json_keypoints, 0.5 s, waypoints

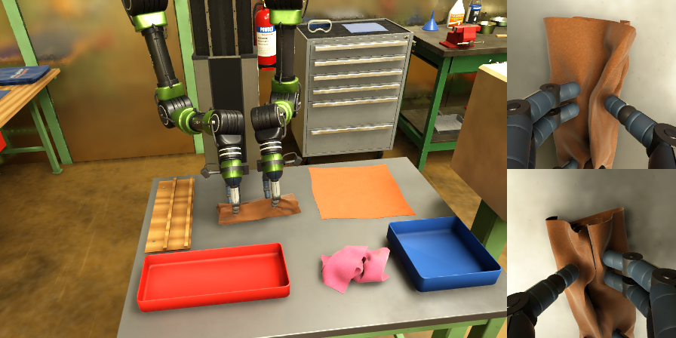R 501 61 892, 0 0 -100, -99 -16 0, 24, tips 0 -21 146, 12 20 147, -12 20 147. L 477 171 894, 0 0 -100, 98 19 0, 24, tips 0 21 146, 12 -20 147, -12 -19 147. Base. Camera 1353 162 1560, -84 -4 -54, -3 100 -4
{"right": {"points": [500.6, 60.3, 1011.7, 522.3, 64.1, 891.7, 479.2, 56.9, 891.7], "thumb": [0.0, -21.1, 145.9], "index": [11.5, 19.8, 147.0], "middle": [-11.5, 19.5, 147.1]}, "left": {"points": [476.7, 170.4, 1013.6, 498.3, 174.8, 893.7, 455.4, 166.4, 893.6], "thumb": [0.0, 21.2, 145.6], "index": [11.5, -19.8, 146.6], "middle": [-11.5, -19.4, 146.7]}, "base": [0.0, 0.0, 0.000]}

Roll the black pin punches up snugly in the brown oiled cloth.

{"right": {"points": [496.8, 57.3, 1019.4, 527.6, 62.3, 900.7, 477.2, 53.9, 898.3], "thumb": [0.0, -24.7, 145.9], "index": [11.5, 23.4, 147.1], "middle": [-11.5, 23.2, 147.1]}, "left": {"points": [473.1, 173.9, 1021.0, 504.1, 179.4, 902.4, 453.3, 170.0, 899.9], "thumb": [0.0, 24.7, 145.6], "index": [11.5, -24.4, 146.6], "middle": [-11.5, -24.2, 146.7]}, "base": [0.0, -0.2, 0.000]}
